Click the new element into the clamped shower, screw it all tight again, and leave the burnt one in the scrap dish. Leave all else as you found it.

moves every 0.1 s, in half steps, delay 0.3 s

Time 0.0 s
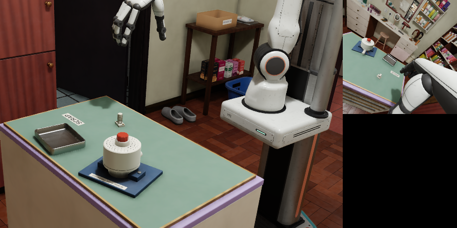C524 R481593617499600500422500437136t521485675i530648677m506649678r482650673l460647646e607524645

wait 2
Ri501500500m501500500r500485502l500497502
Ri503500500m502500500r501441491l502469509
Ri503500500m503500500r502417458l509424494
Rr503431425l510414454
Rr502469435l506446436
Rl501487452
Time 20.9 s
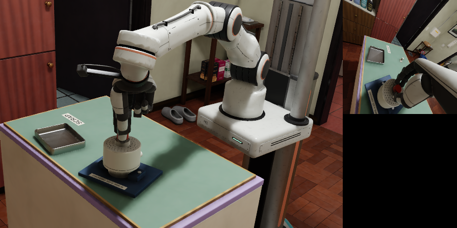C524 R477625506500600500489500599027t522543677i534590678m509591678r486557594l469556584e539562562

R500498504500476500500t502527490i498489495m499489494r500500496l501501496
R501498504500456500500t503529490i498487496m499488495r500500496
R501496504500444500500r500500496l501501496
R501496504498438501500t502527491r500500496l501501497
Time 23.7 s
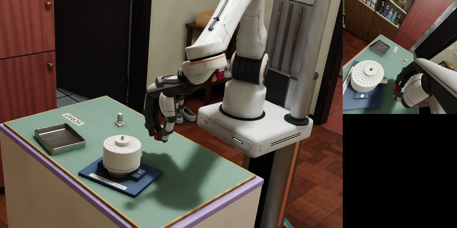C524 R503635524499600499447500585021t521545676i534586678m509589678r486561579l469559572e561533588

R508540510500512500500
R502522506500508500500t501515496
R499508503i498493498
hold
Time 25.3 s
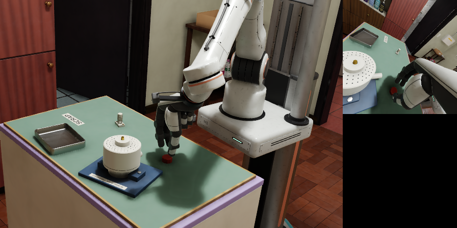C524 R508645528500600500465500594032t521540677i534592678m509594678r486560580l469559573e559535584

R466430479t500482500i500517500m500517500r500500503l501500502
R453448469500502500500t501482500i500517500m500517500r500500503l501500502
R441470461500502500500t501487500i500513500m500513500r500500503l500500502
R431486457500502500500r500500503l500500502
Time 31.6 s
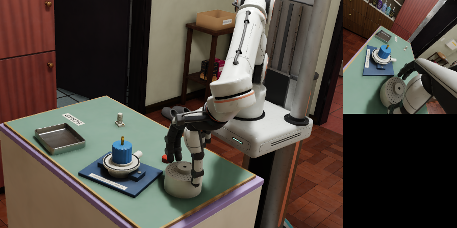C524 R519641496500600500457500590099t521505677i534625678m509625678r486560580l469560572e561549565

R500492504r500500503l500500504
Rr500500503l501500502
R501498502l501500502
Rr500500503l501500502
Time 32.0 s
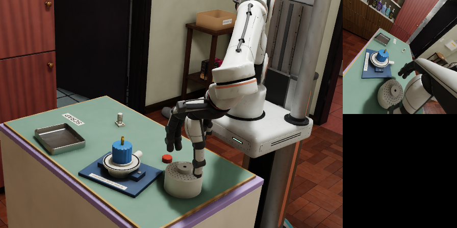C524 R519635496500600500457500590109t521501677i534631678m509631678r486557588l469557580e561548566

R497496503t500503500i500498500m500497500r500500503l501499503
R485484506498504501500t500508500i500492500m500491500
R470470510498510501500t500512500i500489500m500488500
R447456517500516500500t500511500i500489500m500488500
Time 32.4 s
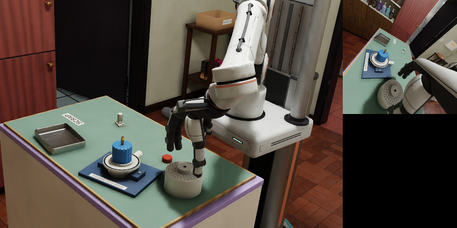C524 R519635496500600500457500590109t521501677i534631678m509631678r486557592l469557583e561548566

R425450522500520500500t500511500i500489500m500488500
R413452524500524500500t500510500i500488500m500489500
R407458526500524500500t500510500i500495500m500495500
R401474527500524500500t500502500i500496500m500496500
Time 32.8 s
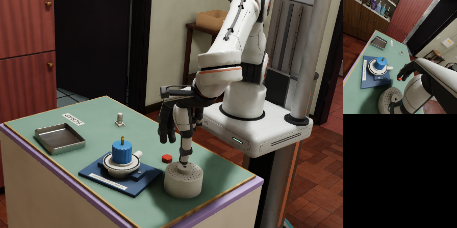C524 R510627498499600500465500594083t521514677i534618678m509618678r486557594l470556585e558548567

R401492527500526500500t500502500i500498500
R415524523500526500500
R437550519500526500500t500507499i500496499m500497499r500500497l500500498
R464562512501522502500t500501500i500499500m500499500r500501500l500499500
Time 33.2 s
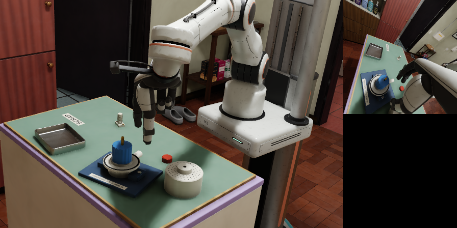C524 R489620503500600500483500598066t521522677i534610678m509609678r486557594l470556585e547554565

R487562505501516502500t500501500m500501500r500500501l500500501
R499542503499510503500t500498500i500502500l500500501
R501522502499506503500
R501506502
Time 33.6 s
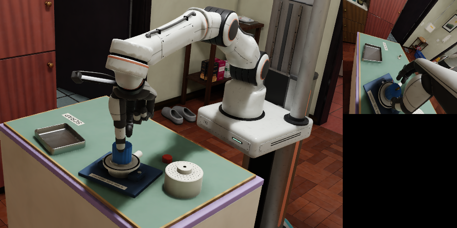C524 R477631506500600500501500600060t521526676i534607678m509607677r486557593l470555584e536565561

R501502502
hold
hold
R499500503t500505500i500496500m500495500
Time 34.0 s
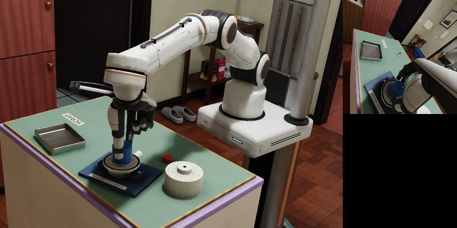C524 R477636506499600500505500600062t521525676i534608678m509608678r486557594l469555585e535567560

R499502503499500498500
Ri500496500
Rt500504500i500496500m500496500
R501498502i500496500m500496500
Rt500503500i500496500m500496500
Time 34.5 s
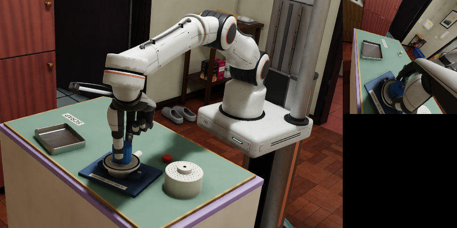C524 R477637506500600500505500600054t522529676i534605678m509604678r486557594l469555585e535568560

Rt500503500i500496500m500501500
Rt500503500i500501500m500501500
Rt500504499i500498499m500497499r500500499
Rt501516497i499492499m500490498r500501496l501501497
R500502504t502527493i498485497m499485496r500500496l501501496
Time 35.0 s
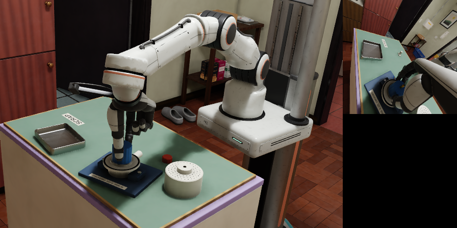C524 R477637506500600500505500600048t522533677i534601678m509602678r486557594l469555585e535568560

R500504504500496500500t502530492i498484497m499484495r500500496
R501504502500478500500t502531491i498484496m499484495r500500496l501501496
R501504502500456500500r500500496
R499502503500438500500r500501496l501501497
R497502503498426501500t497530491r500501496l500501497
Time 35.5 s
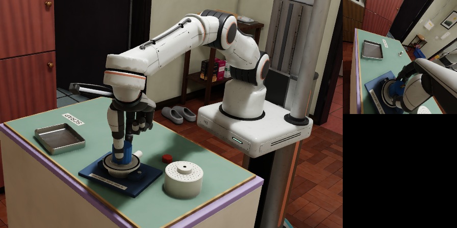C524 R477637506500600500501500600043t522534676i533598678m508599677r486557589l470556581e535568560

R497502503498418501500t494530491m501487496r500501496l500501497
R497502503499412503500
R499502503499408503500r499501497l500501497
R500502504500408500500
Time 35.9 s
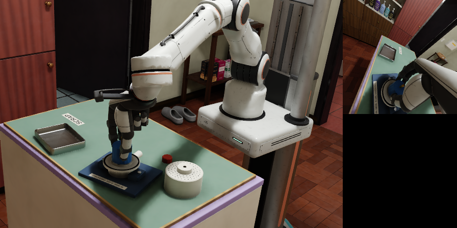C524 R477637506501600500455501590042t526535676i533599678m507598677r486558584l470558576e543555566

R500502504500418500500
R500502504498438501500t501532491i499487497r500502498
R500504504498458501500
R500504504498476501500
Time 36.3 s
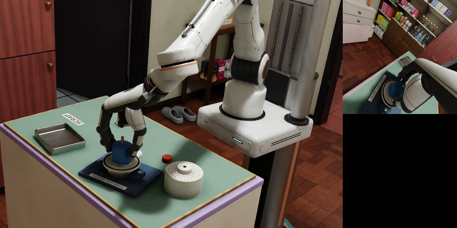C524 R477637505501600501409500541043t521533676i533597677m508598677r486559581l469559573e553539581

R500504504498490501500
hold
hold
R498504505500498500500t501520496i499492499m500492498
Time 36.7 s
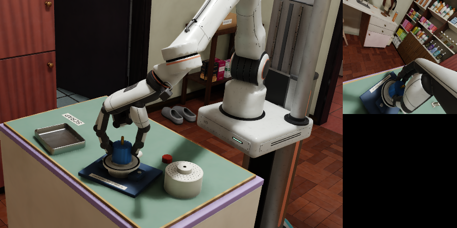C524 R477637505500600500401500514043t521533676i534597677m508598677r486560580l469559573e556534589

R496502501500500500500t500503500i500499500m500498500
R486488482500512500500t500499500i500501500m500501500
R478476466500522500500t500499500i500502500m500502500
R475478482500524500500i500503500m500503500
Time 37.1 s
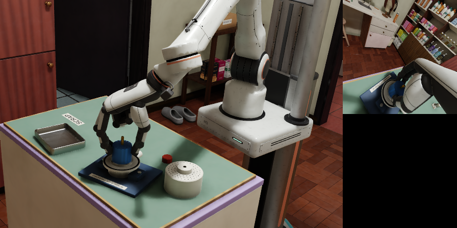C524 R477637505500600500401500513044t521533676i534597678m508598678r486560580l469559573e556533590

R485492517500526500500t501500500i500503500m500503500
R502498538498526501500t500494500i500508500m500507500r500497504l500498505
R514498546500526500500i500508500r500497509l500498504
R515498552502526499500t496498499m501505500r500497509l501496505
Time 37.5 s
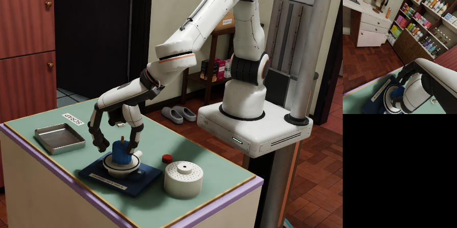C524 R473634502500600500404500529050t521529677i534599678m508601678r486560580l469559573e553537584

R506498553503526501500t496502499r500499504l501499506
R495500552503526501500t497504499r500500503l501499505
R486500546502526499500t498507500r500500503l500501504
R476498542500526500500t500508500l500500503
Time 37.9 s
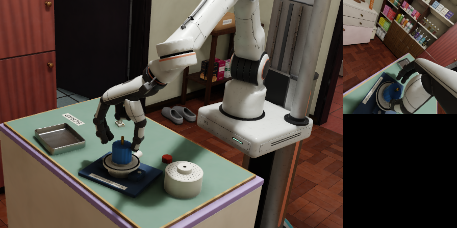C524 R476633510500600499412500547067t522519677i534607678m509608678r486557588l469556578e554536586

R470498533500526500500t503509500r500500503
R466500522502526499500t505509500
R463500510502526499500t506507500l501500501
R464500495500528500500t507504500
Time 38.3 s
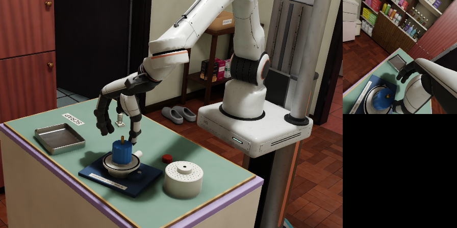C524 R473633519500600499421500561067t516520676i534608678m509608678r486557591l469556583e553536587

R472500483501528502500t507500500
R483500474501526502500t504498500
R496498469500526500500t500496501
R508498467500526500500t498496501
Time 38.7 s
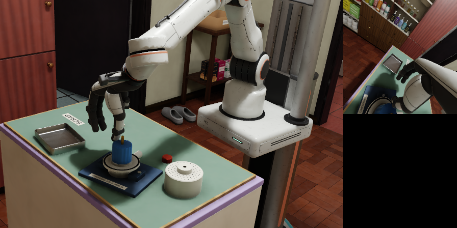C524 R465633520500600499437501578056t522530676i534608678m509608678r486557593l470556585e546541582

R520500468500524500500t497496500
R530500473500524500500t496495500
R538500476500526500500t496495500
R543500485499526498500t495494500
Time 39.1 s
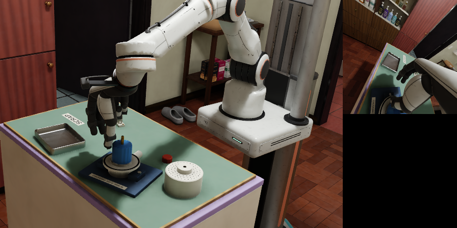C524 R464633514500600500452500588058t524529677i534608678m509608678r486557593l470556585e541550572

R550500495499524498500t494495500
R550498506499524498500t494497500
R546498514499524498500t494500500
R536498505500524500500t497502500
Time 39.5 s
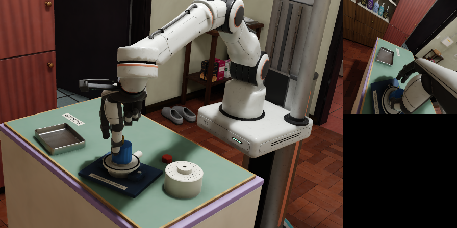C524 R473633508499600500472500596063t524523677i534608678m509608678r486557593l470556585e540557566

R524500490502524499500t500503500
R493510483501524497500t503503500
R464518486499522498500
R465514494499514498500
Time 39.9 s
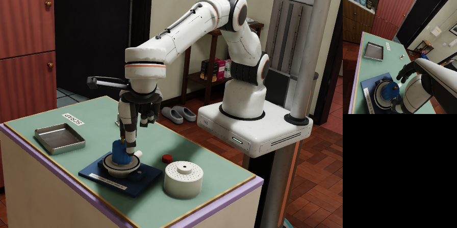C524 R482633509499600500491500600064t518522677i534608678m509608678r486557593l470556585e542556566

R483504500
R496498501t501500500
hold
hold
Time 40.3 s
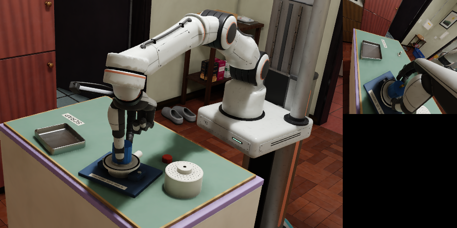C524 R477636506500600500505500600062t521525677i534608678m509608678r486557593l470556585e535568560

R499496503t500505500i500496500m500495500
hold
Rt500505500i500496500m500495500
Rt500504500i500496500m500495500
Rt500504500i500496500m500495500
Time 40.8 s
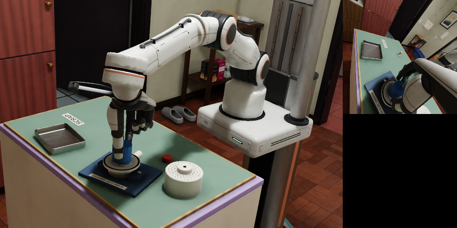C524 R477636506500600500504500600060t521525677i534607678m509607678r486557593l470556585e535568560

Rt500504500i500496500m499500500
Rt500504500i500496501m500501500
Rt500499500i500500501
Rt500509498i499497499m500493498r500501499l500500498
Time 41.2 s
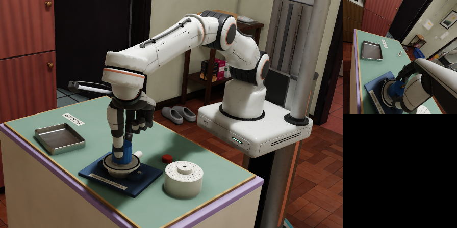C524 R477636506500600500504500600049t521532677i534601678m509602678r486557593l470556585e535568560

R501498504500496500500t501519495i498492497m500488496r500500496l500500496
R500498504500478500500t502527493i498487497m499485496l501500496
R501496502500456500500r500500496l501501496
R501496504498438501500t502526493r500500496l501501496
R501496504498430501500i499488497m500487496r500500496
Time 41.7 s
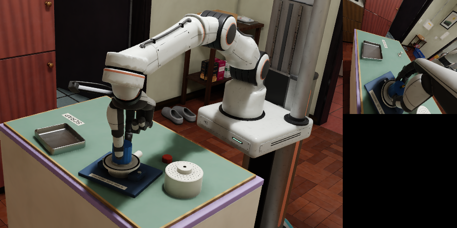C524 R477636506500600500503500600044t522534676i534599678m509601678r486557592l470556583e535568560

R501496504498426501500t501527493r500501496l500501497
R500496504499420503500r499501496l500501497
R500496504499412503500
R500496504500412500500r499501497l500501497
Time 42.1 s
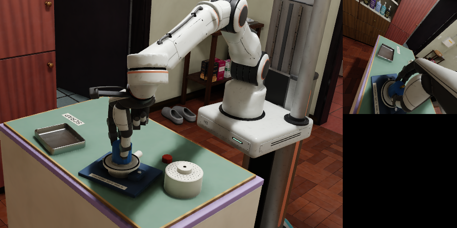C524 R477636505501600500461500592043t522534676i534598678m508599678r486557586l470557578e543554566

R498496505500410500500
R498496505498408501500
R499498507496410501500i499490498r500502498l500501499
R498498505496414501500
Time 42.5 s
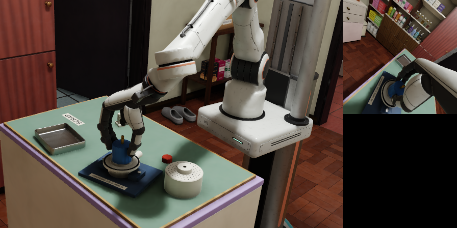C524 R477636505501600500414500551043t522534676i534598678m508599678r486558582l469558575e553540580

R496498506498430501500
R496498506498444501500t500527493r500502499
R496498506498448501500
R496498506497452499500
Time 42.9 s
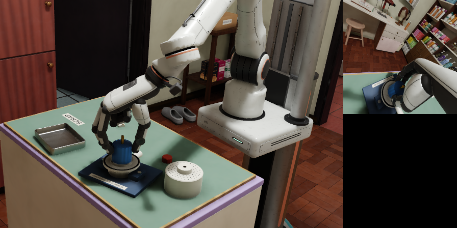C524 R477636505501600501400501492043t522534676i534597678m508599678r486559580l469559573e558530597

R495498504497458499500
R495498504498464501500
R495498504498464501500
R495498504499464498500
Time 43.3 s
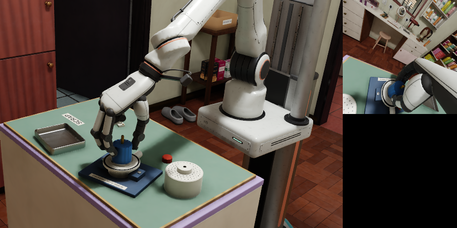C524 R478636506500600501416501446043t522534676i534597678m508599678r486561579l469560573e559528603

R493498505499466498500
R495498504498464501500
R495498504498462501500
R494498502499462498500t498527492
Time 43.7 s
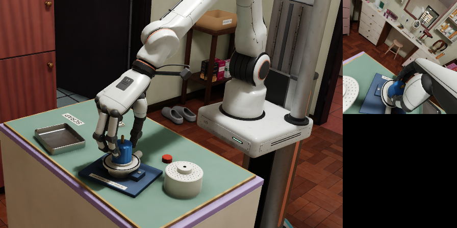C524 R478635506500600501434500425043t522534677i534597678m508599678r486561579l469560573e557528605

R494498502499460498500
R494498502497460499500
R494498502497458499500
R493498503500450500500
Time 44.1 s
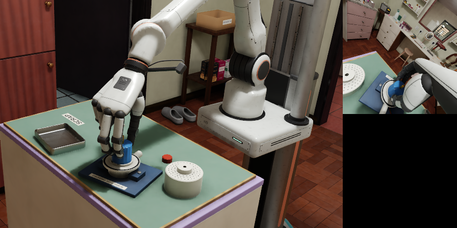C524 R478635506500600501457500410043t523534676i534597678m508599678r486561579l469560573e554529604

R494498500500436500500
R494496500499430498500
R494496500499440498500
R494494500499456498500
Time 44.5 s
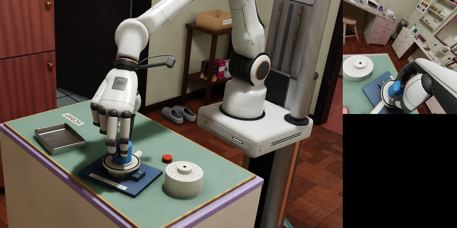C524 R478635506499600500490500401043t522534676i534597678m508599678r486561579l469560573e548531602

R494492500499472498500
R494490500499484498500
R496488500500494500500
hold
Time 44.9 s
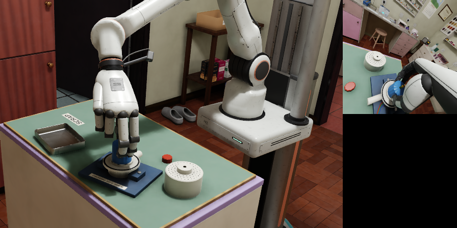C524 R478635506499600500530500405043t523534676i534597678m509599678r486561579l469560573e538537596

Rt497527492
hold
hold
Rt498515497i499494499m500494498
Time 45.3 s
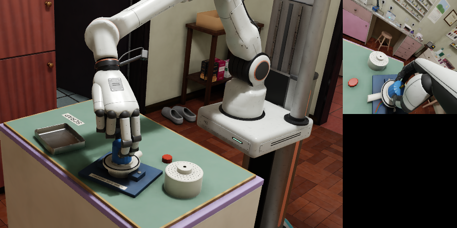C524 R477635506500600500540500408043t522534676i534598678m509599678r486561579l469560573e536539595

Rt500501500i500499500m500499500
R496494500500504500500t500499500i500501500m500501500
R496498500500512500500t500499500i500502500m500501500
R496500501500532500500t499499500i500502500m500502500
R499498503501552502500t499498500i500502500m500503500
R503498503499562503500t498493500i499508500m500508500r500499502l500499502
R503498503499566503500i499508500m500506500r500497509l501497507
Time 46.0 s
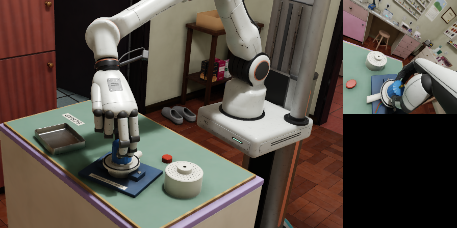C524 R477635506501600500532500405048t524531677i535600678m509600678r486561579l469560573e537538595

R501498504501562502500t499496500i499505500m500504500r500498506l500498505
R501496502501552502500r500496506l501498507
R503498501499544503500r500497505l501499506
R503498501499540503500l501498504
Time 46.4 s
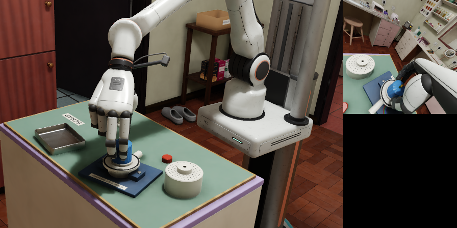C524 R477636506501600500486500401062t522525677i534608678m509608678r486559585l469557577e547532601

R503498501501538502500r500500503l501500502
R501496502501536502500r500501502l501500501
R501498504501536502500
R503498501501534502500r500501502l500500501
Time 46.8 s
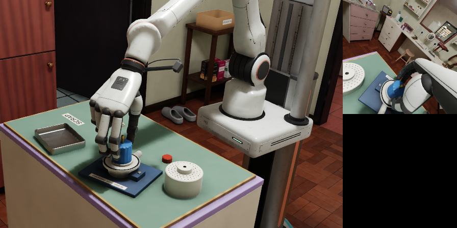C524 R477635506501600499453500412062t521525677i534608678m509608678r486555591l469555583e553529604

R503498501503534501500
R501500502503534501500
R499498503501536502500
R501498502503540501500
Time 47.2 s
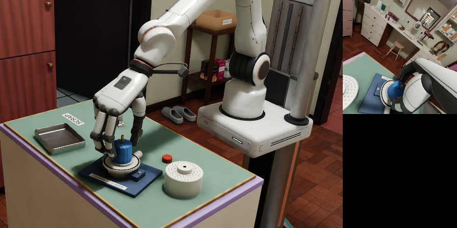C524 R477635506501600499431500427062t521525677i534608678m509608678r486557593l470556584e557528605

R501498502503544501500
R499500503503546501500
R499498503503556501500
R499498503503574501500
